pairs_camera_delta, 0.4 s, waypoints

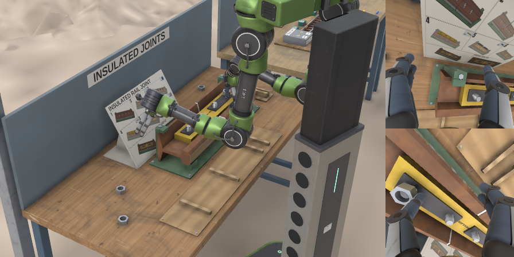R 185 -138 2583, 0 84 54, 33 51 -80, 104, tips 0 -58 147, 12 63 147, -12 63 147. L -186 -33 2293, -29 54 79, 43 -66 61, 126, tips 0 75 145, 12 -74 146, -12 -73 147. Base. Camera 1415, 0 -84 -54

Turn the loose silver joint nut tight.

R: position x=-7 y=-23 z=+38 rotation rx=-0.1 ry=-0.3 rz=-0.1 grip=+7 thumb thumb_x=+0 thumb_y=-7 thumb_z=-2 index index_x=+0 index_y=+0 index_z=+0 middle middle_x=+0 middle_y=+0 middle_z=+0 | L: position x=-2 y=+1 z=+1 index index_x=+0 index_y=+1 index_z=+0 middle middle_x=+0 middle_y=+0 middle_z=+0 | base forward=+0 left=+0 turn_left=+0.0
